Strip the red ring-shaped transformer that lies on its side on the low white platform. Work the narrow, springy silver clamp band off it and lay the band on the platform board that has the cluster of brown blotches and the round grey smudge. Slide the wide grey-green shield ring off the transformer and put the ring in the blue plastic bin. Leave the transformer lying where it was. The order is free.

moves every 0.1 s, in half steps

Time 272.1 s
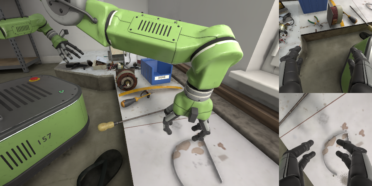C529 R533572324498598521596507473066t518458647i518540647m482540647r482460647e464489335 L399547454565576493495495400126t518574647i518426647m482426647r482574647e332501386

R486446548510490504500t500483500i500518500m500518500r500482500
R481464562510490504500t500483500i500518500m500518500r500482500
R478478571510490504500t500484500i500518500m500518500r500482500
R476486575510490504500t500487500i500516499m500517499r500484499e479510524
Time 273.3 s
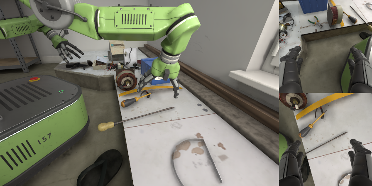C529 R518559366488592537599515494127t518426647i518574646m482575646r482425647e449491347 L399547454565576493495495400126t518574647i518426647m482426647r482574647e332501386

R461486568513490501500
R459486567513492501500
R459486564511492503500
R457486564511492503500
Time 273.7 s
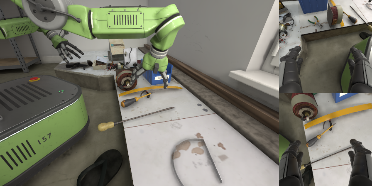C529 R510556380485589544599516502127t518426647i518574646m482575646r482426647e443492350 L399547454565576493495495400126t518574647i518426647m482426647r482574647e332501386

R455486563513490501500
R454486561513490501500
R452488560513490501500
R452490560513492501500e469512503 Le500498500
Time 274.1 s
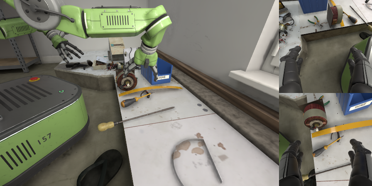C529 R500553393481585549598516510127t518426647i518574646m482575646r482426647e436492351 L399547454565576493495495400126t518574647i518426647m482426647r482574647e332501386

R451498561514492500500
R457508561514490500500
R459520561514490500500
R464528562514492500500
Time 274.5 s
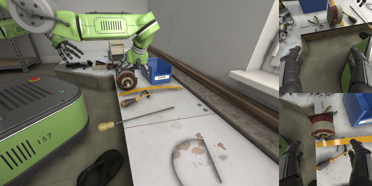C529 R491555406478580555597515518127t518426647i518574646m482575646r482426647e431494352 L399547454565576493495495400126t518574647i518426647m482426647r482574647e332501386

R466532557513494501500
R482522535508496500500
hold
hold
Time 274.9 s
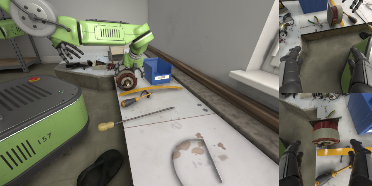C529 R487559414476577559597514522127t518426647i518574646m482575646r482426647e430496353 L399547454565576493495495400126t518574647i518426647m482426647r482574647e332501386

hold
hold
hold
R492520517
R485544535
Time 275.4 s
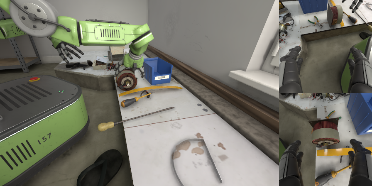C529 R486561415476577559597514521127t518426647i518574646m482575646r482426647e431496353 L399547454565576493495495400126t518574647i518426647m482426647r482574647e332501386

R482556544
R485554541
R486544534
R489534526
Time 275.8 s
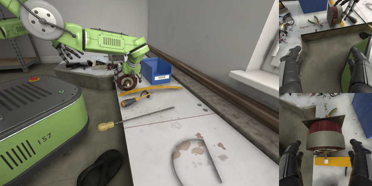C529 R483572424475577559597514522127t518426647i518574646m482575646r482426647e433499355 L399547454565576493495495400126t518574647i518426647m482426647r482574647e332501386

R492526520
R492520517
R494512509
hold
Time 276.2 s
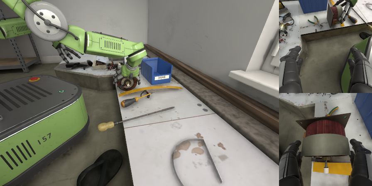C529 R481576427476577559597514522127t518426647i518574646m482575646r482426647e434499356 L399547454565576493495495400126t518574647i518426647m482426647r482574647e332501386

hold
R500498500
Rt500503500i500497500m500496500r500503500
Rt500508500i500491500m500491500r500509500
Rt500511500i500488500m500488500r500511500
Rt500507501i500496501m500495502r500503501
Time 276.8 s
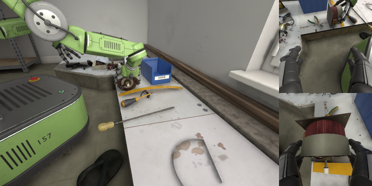C529 R481576427476577559597514521118t518433647i518567646m482567646r482433647e434499356 L399547454565576493495495400126t518574647i518426647m482426647r482574647e332501386

Rt500512504i500479505m500477505r500521505
Rt500527504i500455503m500454503r500545503
Rt500539502i500440496m500439496r500561497
Ri500441496
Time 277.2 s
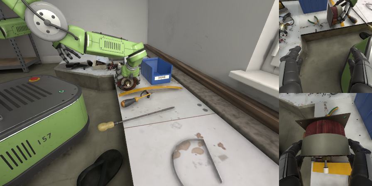C529 R482576427476577559597514521114t518435648i518564648m482565648r482435648e434499356 L399547454565576493495495400126t518574647i518426647m482426647r482574647e332501386

hold
Rr500559497
hold
R499498501497500500500
R499494504490500499500
R497490509482500496500
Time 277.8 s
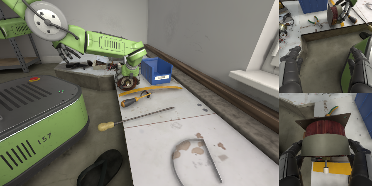C529 R481576428476579557597514521114t518435648i518565648m482565648r482435648e434499356 L399547454565576493495495400126t518574647i518426647m482426647r482574647e332501386

R496486510479500496500
R497484509482500496500
R500486500487500496500
R503488489
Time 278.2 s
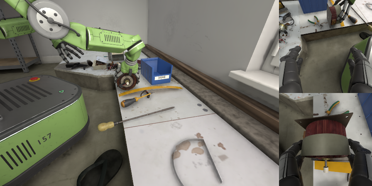C529 R481575428478585548597514520114t518435648i518565648m482565648r482435648e434498358 L399547454565576493495495400126t518574647i518426647m482426647r482574647e332501386

R507492479
R508492474500500500500
R510492473503500500500
R508494472503500500500
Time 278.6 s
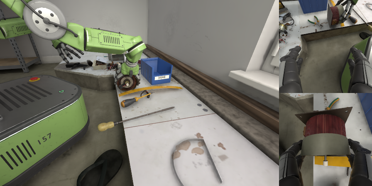C529 R482575423478584549597514520114t518435648i518564648m482565648r482435648e433498356 L399547454565576493495495400126t518574647i518426647m482426647r482574647e332501386

R508496469503500500500
R507498467504500501500
R507500470514500503500
R505500475525500505500
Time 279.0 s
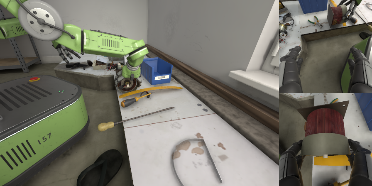C529 R483576418476579556597514521114t518435648i518564648m482565648r482435648e432499354 L399547454565576493495495400126t518574647i518426647m482426647r482574647e332501386

R504500482531500508500
R501504487530500507500
R500502489518500504500
R501500487
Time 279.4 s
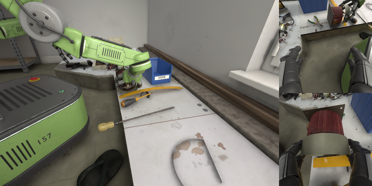C529 R484576416474568568596514524113t518435648i518564648m482565648r482435648e434500353 L399547454565576493495495400126t518574647i518426647m482426647r482574647e332501386

R501498487493500499500
R503498489486500497500
R500498492482500496500
R500498494482500496500
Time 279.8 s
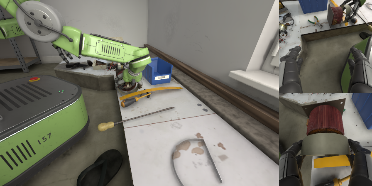C529 R484576413475575562596514522114t518435648i518564648m482565648r482435648e433499353 L399547454565576493495495400126t518574647i518426647m482426647r482574647e332501386

hold
R499498499496500499500
hold
hold
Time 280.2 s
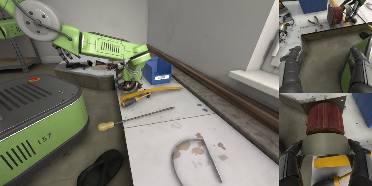C529 R484576413476577559597514522114t518435648i518564648m482565648r482435648e432499353 L399547454565576493495495400126t518574647i518426647m482426647r482574647e332501386

R501474496
R503454489
R507452470
R514460457
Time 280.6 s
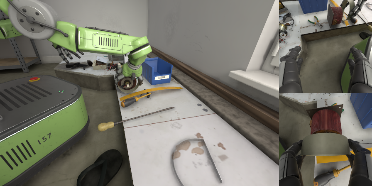C529 R485568409476577559597514522114t518435648i518564648m482565648r482435648e430498352 L399547454565576493495495400126t518574647i518426647m482426647r482574647e332501386

R535450467
R555434490
R567424509
R565422519499502501500
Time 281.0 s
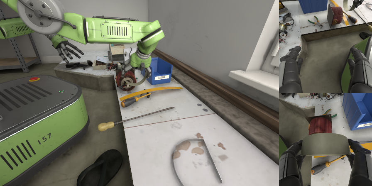C529 R497555407476577559597514521113t518435648i518564648m482565648r482435648e436494353 L399547454565576493495495400126t518574647i518426647m482426647r482574647e332501386

R554430528496512501500
R541440535490526501500
R531450542489534503500
R527454549489536503500
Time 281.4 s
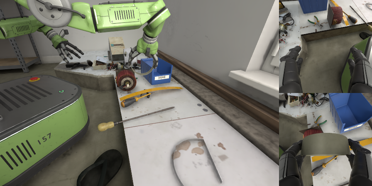C529 R505543415485580557599517502113t518435648i518564648m482565648r482435648e441490355 L399547454565576493495495400126t518574647i518426647m482426647r482574647e332501386

R526462554489536503500
R527470558490538501500
R527480558494538500500
R527486558497538500500
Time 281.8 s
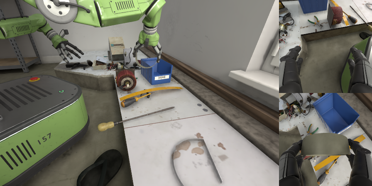C529 R512539427499584554595518475113t518435648i518564648m482565648r482435648e443488359 L399547454565576493495495400126t518574647i518426647m482426647r482574647e332501386

R526494559497538500500
R529496562497540500500e510504527 Le500498500
R529500562499540499500
R530500563499538499500
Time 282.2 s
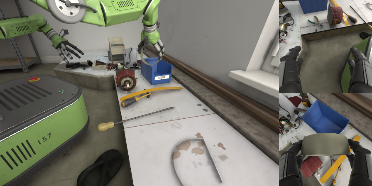C529 R518538440513585551584517449113t518435648i518564648m482565648r482435648e445488364 L399547454565576493495495400126t518574647i518426647m482426647r482574647e332501386

R529502565499538499500
R529500565499538499500
R527500563503540497500
R529500562507538496500
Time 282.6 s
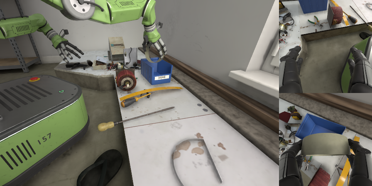C529 R525539453527585546568517428113t518435648i518564648m482565648r482435648e449486373 L399547454565576493495495400126t518574647i518426647m482426647r482574647e332501386

R530502563510538496500
R530502563510538496500
R530500563508538494500
R529500562507538496500
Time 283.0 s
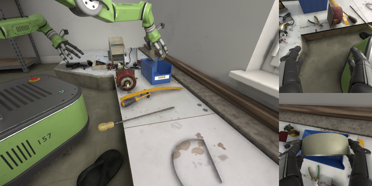C529 R532539466541581542547521414113t518435648i518564648m482565648r482435648e453483382 L399547454565576493495495400126t518574647i518426647m482426647r482574647e332501386

R530502563508538497500
R527502558510536496500
R517500537507524496500
R504498513
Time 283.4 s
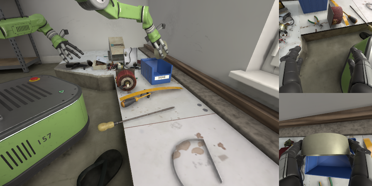C529 R537540476550579536528525407113t518435648i518564648m482565648r482435648e457477394 L399547454565576493495495400126t518574647i518426647m482426647r482574647e332501386

hold
hold
hold
hold
R500498497r501560497
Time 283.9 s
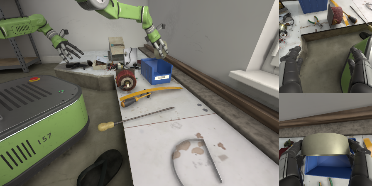C529 R536540476550578536528525407113t518435648i518564648m482565648r482435648e457477394 L399547454565576493495495400126t518574647i518426647m482426647r482574647e332501386

hold
hold
hold
R499502499 L500502500
R499512499e501516501 L499514499e500518500
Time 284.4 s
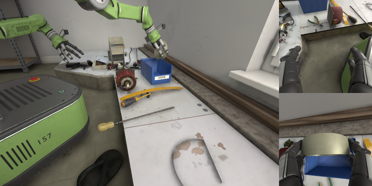C529 R536540476550578536528525407113t518435648i518564648m482565648r482435648e457477394 L399548454565576493495495400126t518574647i518426647m482426647r482574647e332501386

R499528499e501532501 L499530499e500536500
R499544499e501548501 L500544500e500552500
R500552500e501552501 L500554500e500554500
R500560500e503552503 L500562500e500552500
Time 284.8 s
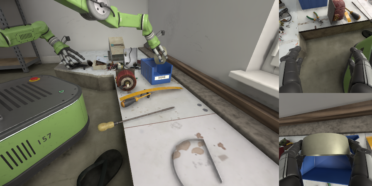C529 R536551476550579536528525407113t518435648i518564648m482565648r482435648e457486394 L399558454565576493495495400126t518574647i518426647m482426647r482574647e332510386

R500554500e503550503 L499556499e500548500
R500548500e501548501 L500548500e500548500
R499544499e500548500 L500546500e500548500
R499544499e500546500 L500546500e500548500
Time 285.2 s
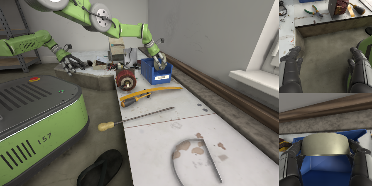C529 R537561476550578536529525407113t518435648i518564648m482565648r482435648e458496394 L399569454565576493495495400126t518574647i518426647m482426647r482574647e332520386

R499536499e500546500 L500538500e500546500
R499524499e500540500 L500524500e500540500
hold
hold
